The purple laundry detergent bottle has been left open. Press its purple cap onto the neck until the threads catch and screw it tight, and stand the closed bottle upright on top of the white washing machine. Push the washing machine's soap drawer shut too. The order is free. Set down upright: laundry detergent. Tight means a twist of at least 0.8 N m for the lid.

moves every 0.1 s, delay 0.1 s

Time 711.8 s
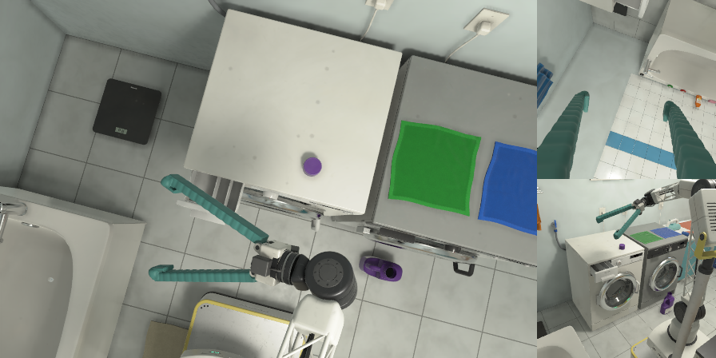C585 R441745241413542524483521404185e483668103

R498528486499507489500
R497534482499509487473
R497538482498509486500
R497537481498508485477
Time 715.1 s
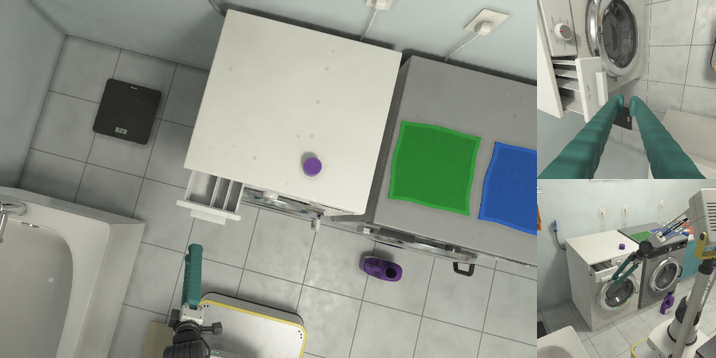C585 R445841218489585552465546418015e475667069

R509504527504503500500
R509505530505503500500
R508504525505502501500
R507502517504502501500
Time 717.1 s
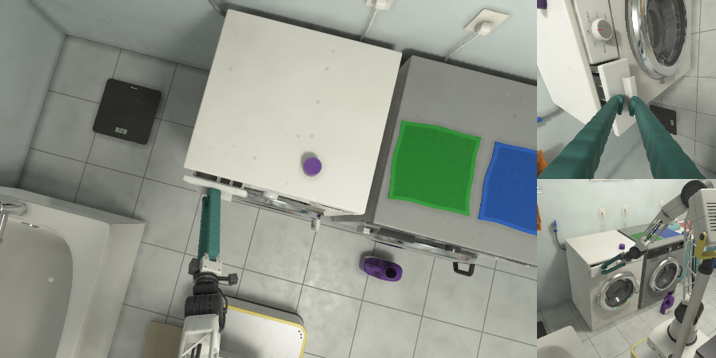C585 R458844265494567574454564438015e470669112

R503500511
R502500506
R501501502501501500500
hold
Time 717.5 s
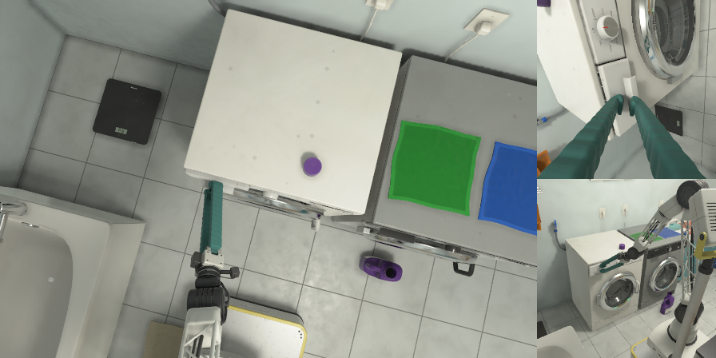C585 R460844270495565576454566440015e470670117

R500500500500500500500
hold
hold
R500500501
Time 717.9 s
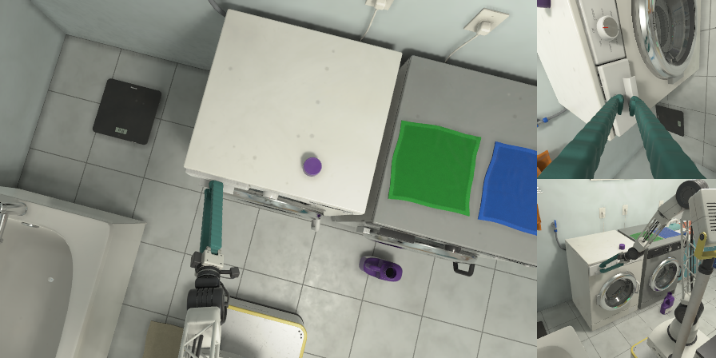C585 R460844270495565576454566441015e470670117

R501500503
R502500505
R502500506
R502500506500501500500
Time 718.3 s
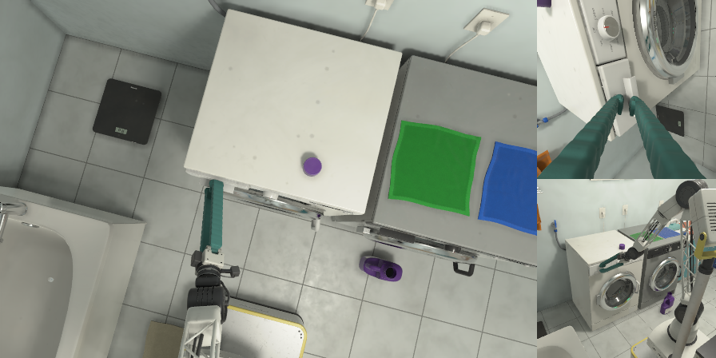C585 R460844271495565576454566441015e470670118

R502500506
R501500506
R502500507
R502500508
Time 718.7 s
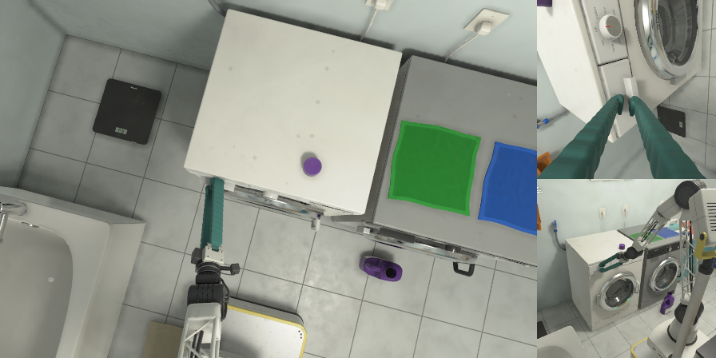C585 R460844273496565576453566441015e470671119

R502500510
R502500510
R500500500
R499501500
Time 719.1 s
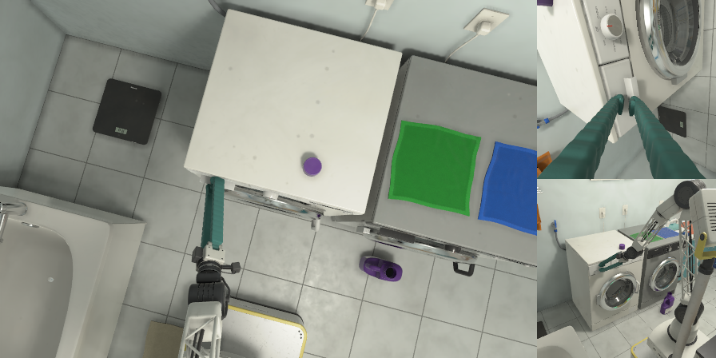C585 R461844274496564577454567442013e470671120

hold
hold
R500500502
hold
R500500501
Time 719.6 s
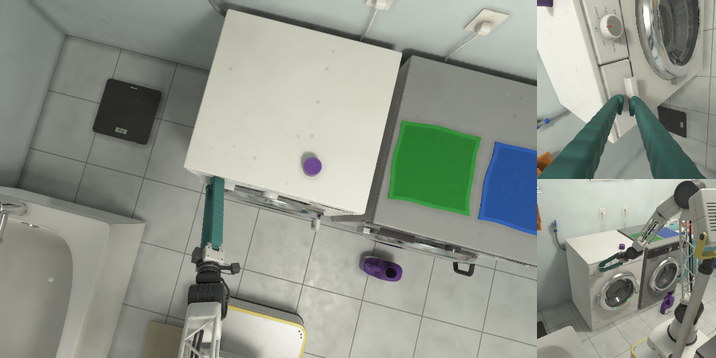C585 R461844274496564576453567442015e470671120

R499499497
R498495492499499500500
R498489485499498498500
R500482479499496496503
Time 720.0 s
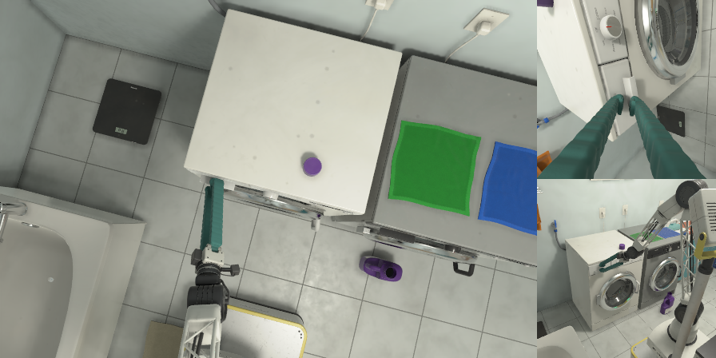C585 R460843271496565576454566441015e470670118

R504473478499493492500
R511465480499489487507
R518460486498486482500
R523458493498485479512
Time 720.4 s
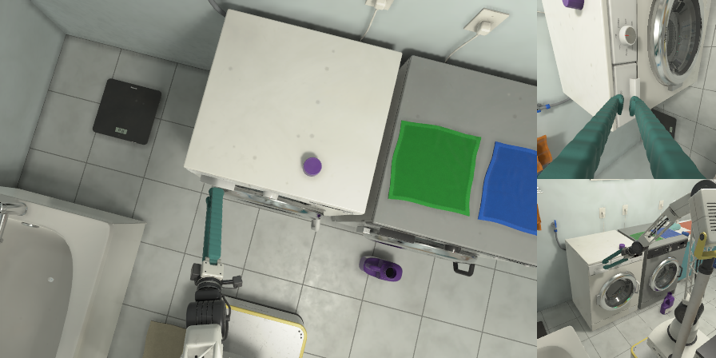C585 R463831263496566575472571436016e471667099

R525463498497486480500
R527468501497488481500
R530472503498487481508
R535473505498486480500
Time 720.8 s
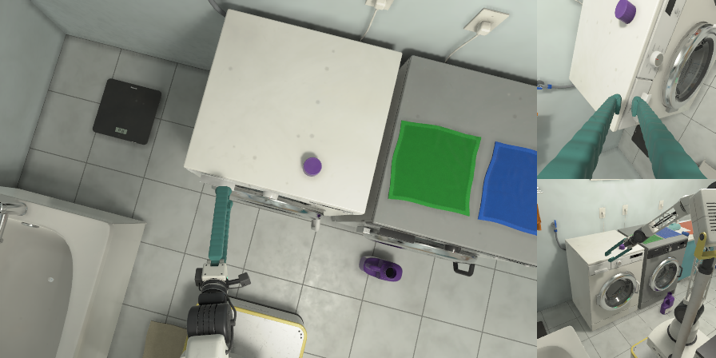C585 R472816262500569572507572431029e472666084

R539475507498485479513
R546480509497484477500
R551486511497483476515
R555494515497483475500
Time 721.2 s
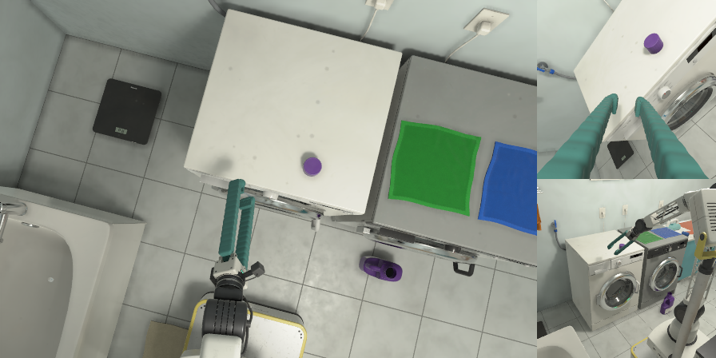C585 R488807265505571570543562434046e473666081

R556498516497484475516
R556504517497485476500
R556506516497486476516
R556508517496486477500
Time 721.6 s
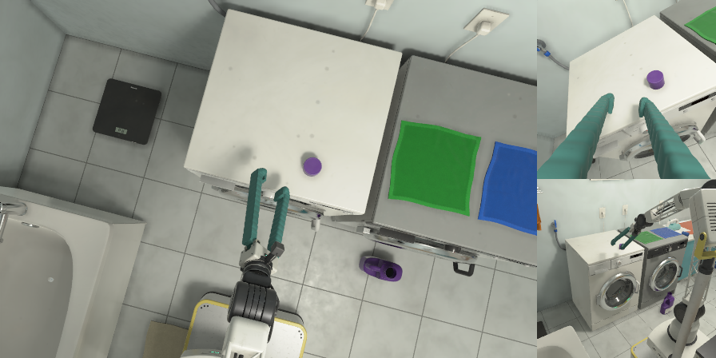C585 R509806273512572569575539446067e474666089

R555508517495485477513
R551508515495487479500
R544506512496489482506
R533504508497492487500
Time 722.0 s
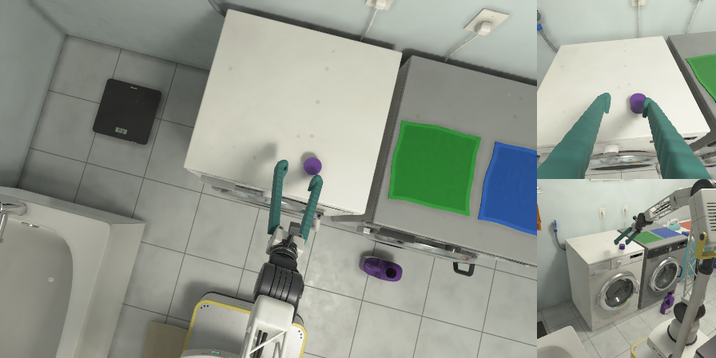C585 R529809280518572567592511463085e479668101

R522503505498495491500
R512502502500498495500
hold
R502500499500500499500
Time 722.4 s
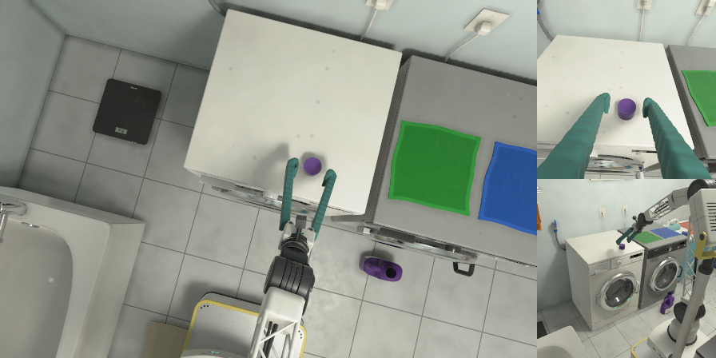C585 R537810282521571567595501469086e481668107

R501500499500500499500
hold
hold
R500503500
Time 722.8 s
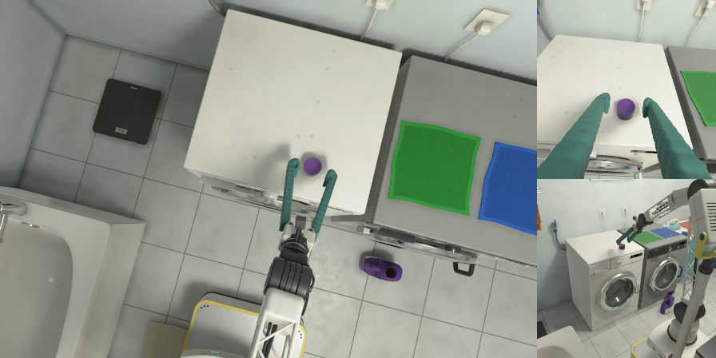C585 R537810282521571567595500469086e481668106

R500508499500500500497
R500514501
R501518503501500500496
R503522507
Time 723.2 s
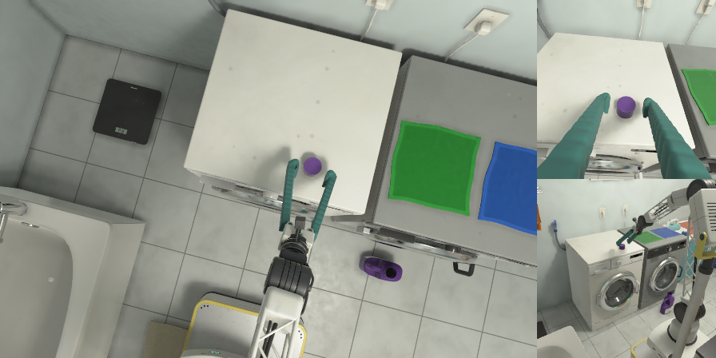C585 R537814282521571567595500469086e482669108

R504522510
R504518512
R504513511
R503509508
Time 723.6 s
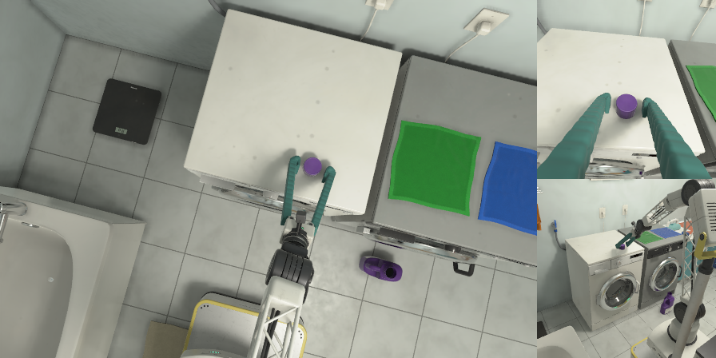C585 R539823286521571567595500469082e484670116

R502506506
hold
hold
hold
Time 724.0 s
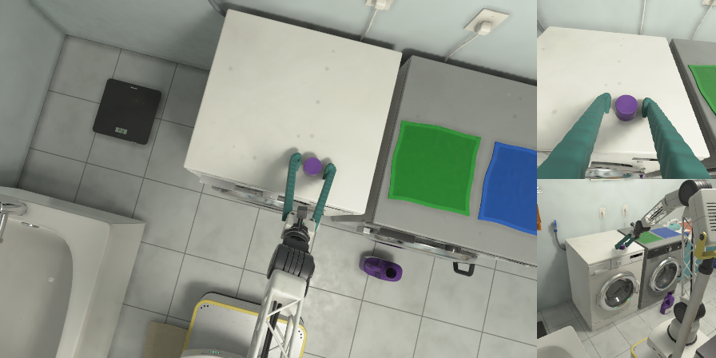C585 R540825288522571567595500469082e486671120

hold
R500500500500500500460
R500500500500500500460
R500500500500500500460
R500500500500500500460
R500500500500500500460
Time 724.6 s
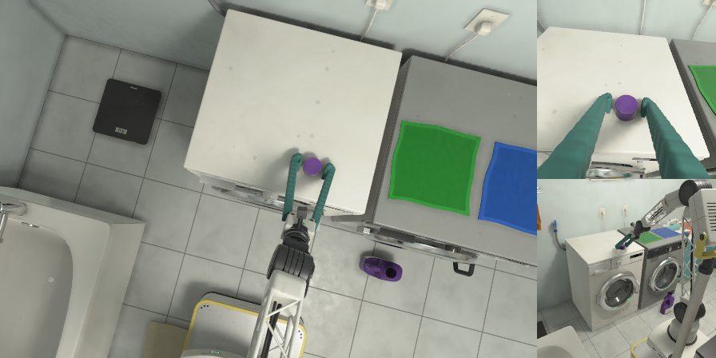C585 R540825288522571567595500469072e486671120

R500500500500500500460
R500500500500500500460
R500500500500500500490
R500500500500500500490
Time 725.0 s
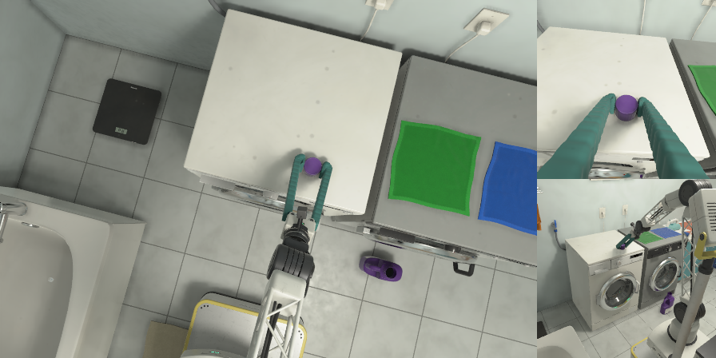C585 R540825288522571567595500469056e486671120

R500500500500500500490
R500499500
R500497499
R500493499
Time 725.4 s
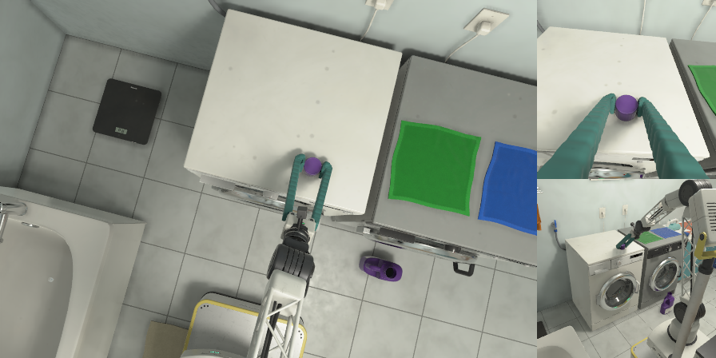C585 R540825288522571567595500469055e486671120

R501487499
R502482499
R504478496
R507475494500501500500
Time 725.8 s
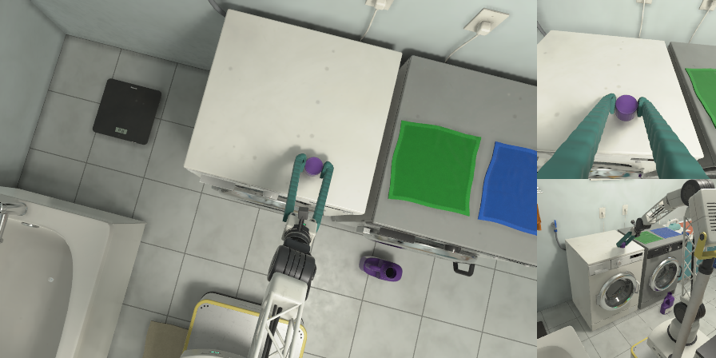C585 R540819288521571567595500469055e485671117

R509475491500502500500
R511478490500502500500
R510483491
R507489493500501500500
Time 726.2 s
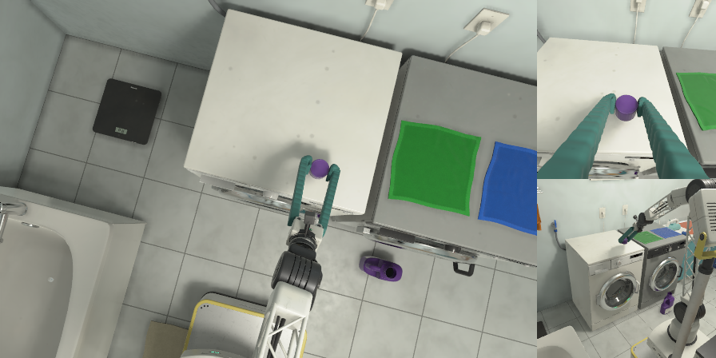C585 R544809284523571567595501468055e483669110

R504496497
R501499499500501499500
R500500500
hold
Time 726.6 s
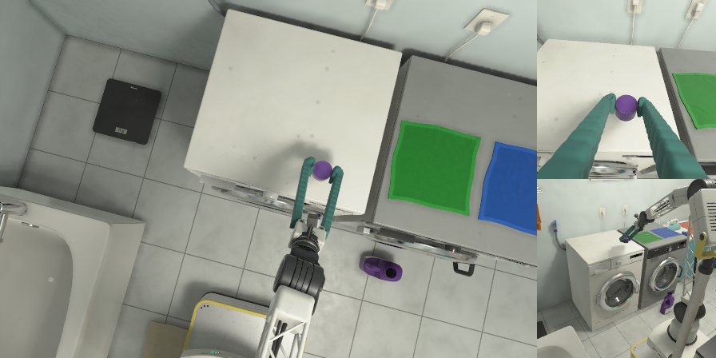C585 R545807283524571567594500467055e483669107

hold
R504500495
R509500489500501501500
R515499479500503501500
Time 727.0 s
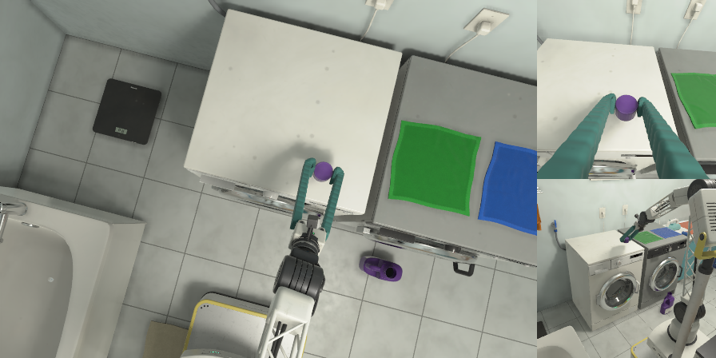C585 R546807282524571567594500466055e482669107

R521499470500505500500
R528498460500506499500
R531499456499507500500
R534499453499507500500
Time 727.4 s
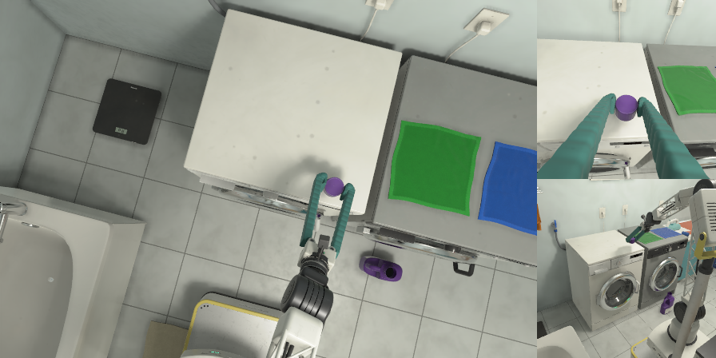C585 R555807268528570566592501461055e481667099

R535500452498508500500
R535499451498508500500
R535499452498509500500
R535501452498509499500
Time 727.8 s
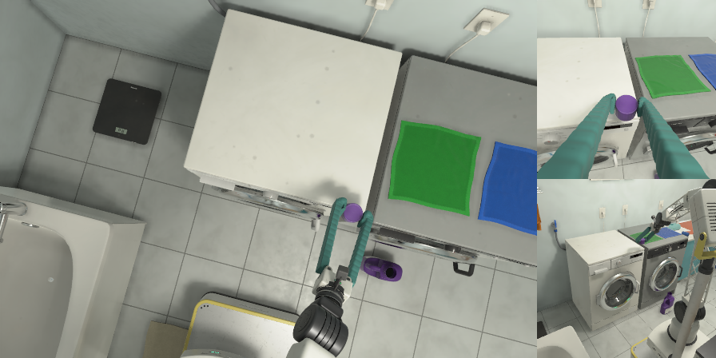C585 R568806249533570563588502452055e478666089

R536502452499509499500
R537504452499509499500
R537507452499509500500
R538513454498510500500
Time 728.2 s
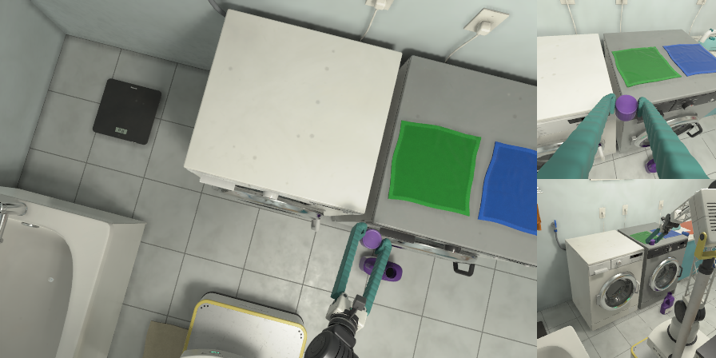C585 R582807231541570559581501442055e474666081

R538517455499510499500
R538524458499509499500
R535526462499508499500
R527521473499506499500
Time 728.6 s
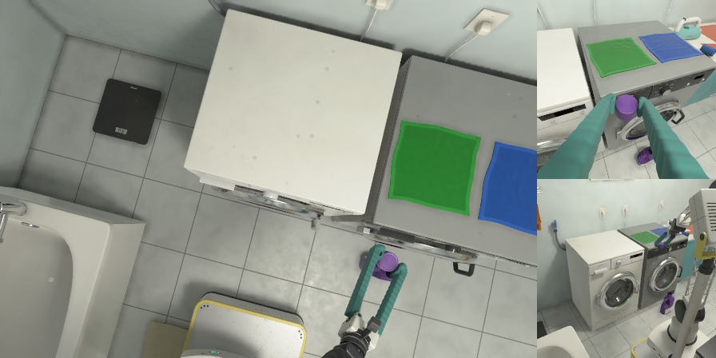C585 R596814214548570553574501432055e473666081

R517513484
R511509490499502500500
R509508492
R507507493500501500500
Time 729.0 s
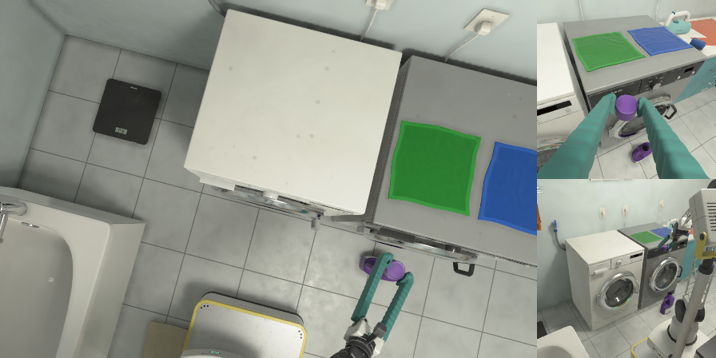C585 R602820208551570550570500429055e477666084

R506507495500501499500
R506506496
R506506496500501500500
R505506495
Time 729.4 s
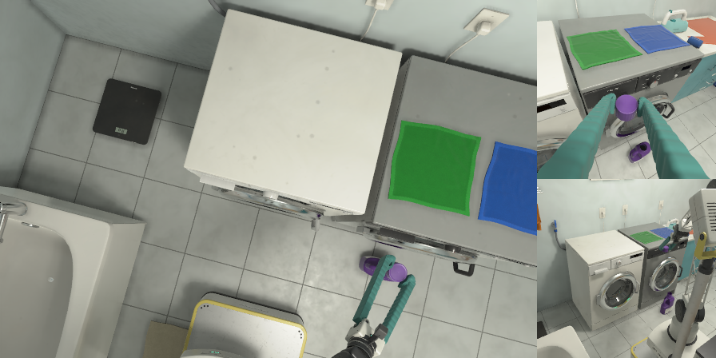C585 R604823207552570550570500428055e478666085

R505507495500501500500
R505507495
R506508494500501500500
R512520490501502500500
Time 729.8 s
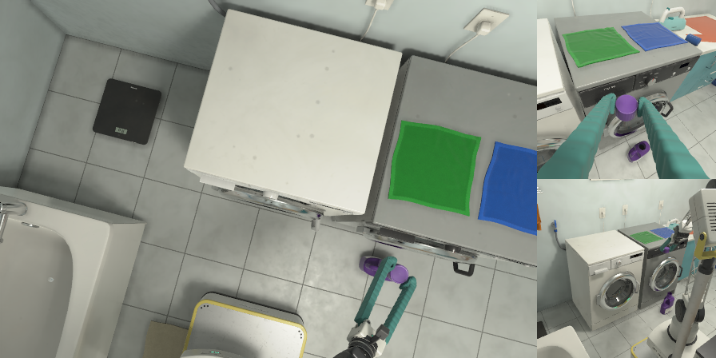C585 R606825205552570549569500427055e480666087

R520535486501504499500
R525547485501504499500
R525549484500504500500
R523551487499504501500
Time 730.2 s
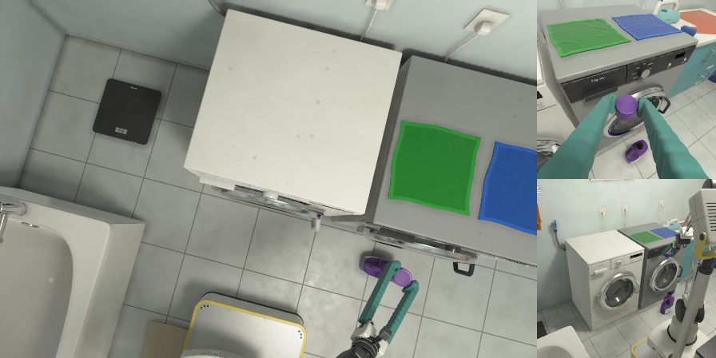C585 R613841200554568548566501425055e491668095

R522551490498504500500
R520552491498504501500
R519552491498504501500
R518552492498503501500
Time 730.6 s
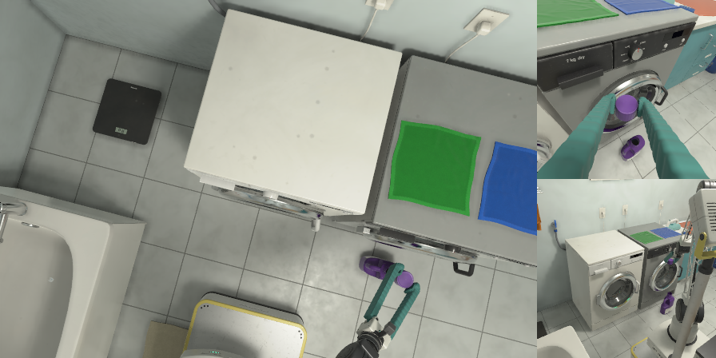C585 R622862196556570545562501421055e513674111

R517553492499503501500
R516552492499503501500
R516553493499503500500
R515553494499503500500
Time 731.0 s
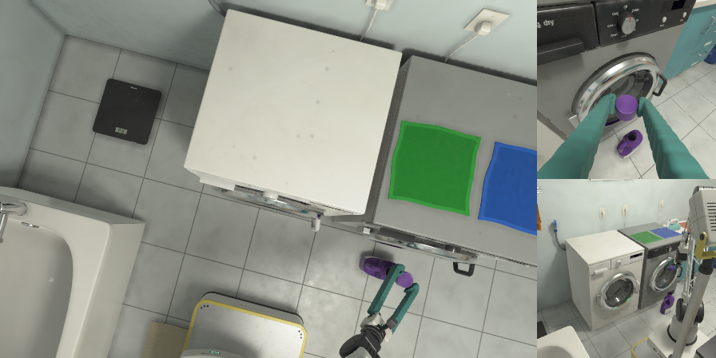C585 R630885193556572541559501419055e536684125

R514554494
R513553494500502500500
R513554494
R512553495500502500500
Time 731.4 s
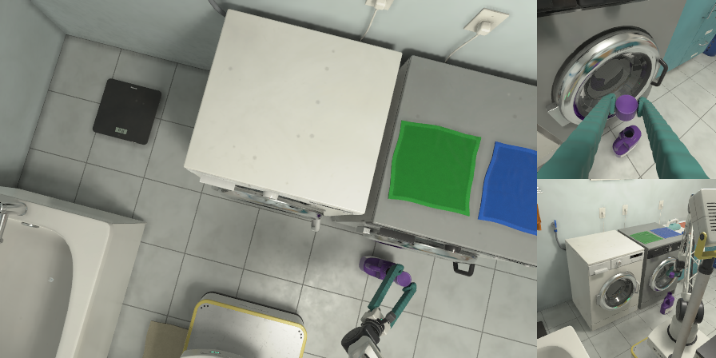C585 R636907190557572539556501417055e560701139

R511552495
R510552495500502499500
R510551495
R509549496500502498500
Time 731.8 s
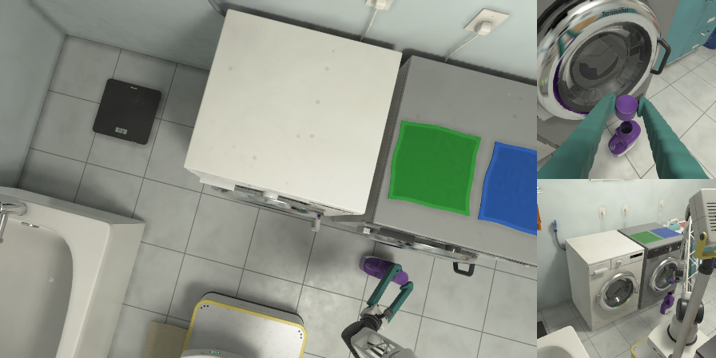C585 R640930188558572538555501416055e581722149

R508544497
R506534498
R504523498
R501512499
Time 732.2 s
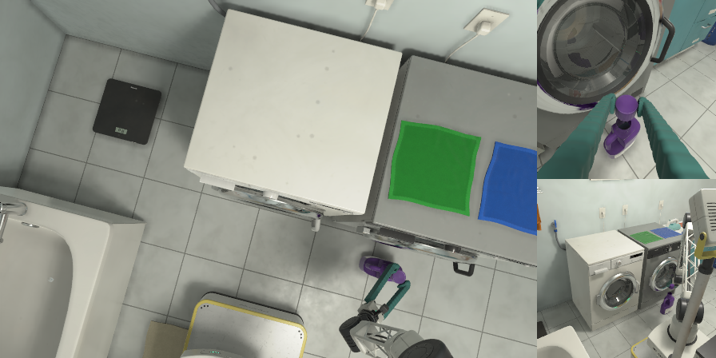C585 R644946187559571537553500415055e596743157

hold
R500500500
hold
hold
R500503500501500500500
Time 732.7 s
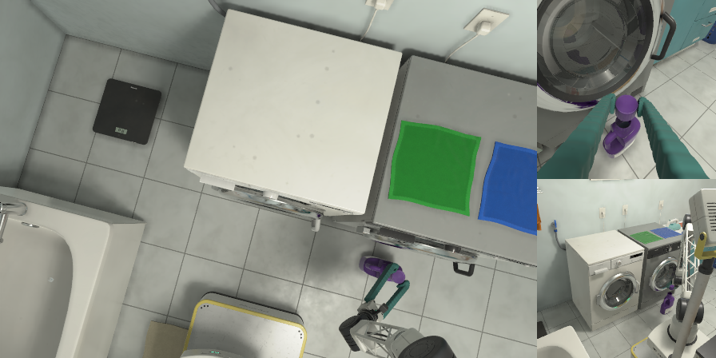C585 R644949187559571537553500415055e598746158

R500508500
R500515501
R500519501
R500523501
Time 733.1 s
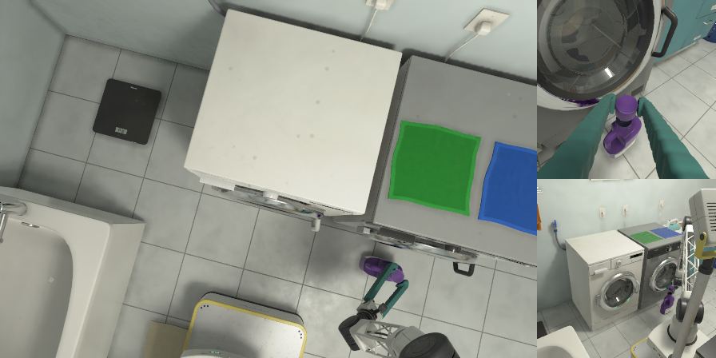C585 R644953187559571538553501415055e601750159

R500523500
R500521500500501499500
R500516500
R500511500500500500500
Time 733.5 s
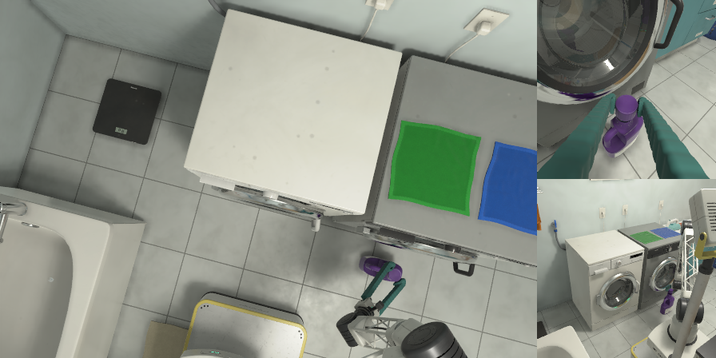C585 R644962187560571538553500415055e606761163

R500506501
hold
hold
hold
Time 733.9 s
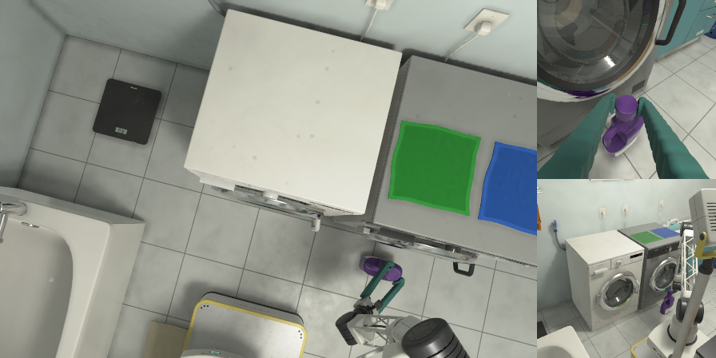C585 R644965187560571538553501415055e607765164

R500501499
R500503499
R500504499
R500505500
R499506500
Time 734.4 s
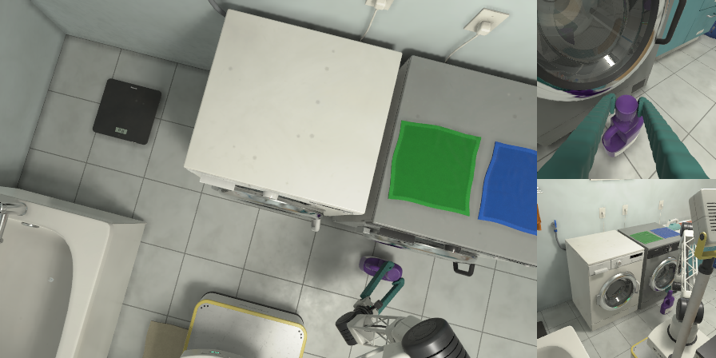C585 R644966187560571538553501415055e608766164

R499506500
R500507499499500500500
R500500500500500500500
R500500500499500500500
